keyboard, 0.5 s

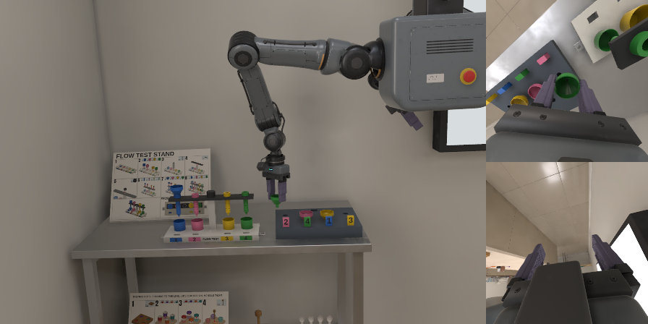R 607 239 1666, 57 81 -10, 16 0 99, 94. L 98 473 1625, 0 100 0, -66 0 75, 44. Camera 606, -1 20 98, 100 5 0

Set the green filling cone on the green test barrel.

L> a80 r66 s1 x6
